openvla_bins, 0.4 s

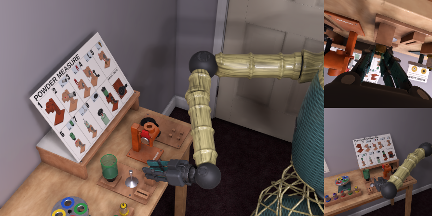R -39 223 1543, -83 -1 56, -44 62 -64, 25. Base. Camera 1320, 0 -71 -70

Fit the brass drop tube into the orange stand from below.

128 120 121 128 128 128 26 128 128 128
